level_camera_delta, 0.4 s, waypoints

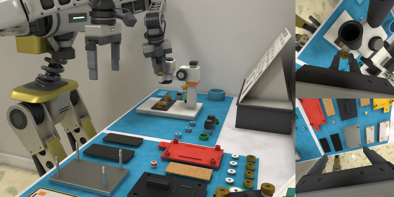R -111 175 815, 0 100 0, -36 0 -93, 110. L 53 271 1278, 15 97 19, 97 -17 15, 25. Base. Camera 1211, 0 30 96, 100 -1 0

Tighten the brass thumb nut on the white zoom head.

R500500500 L500500500500500500515 B500500500
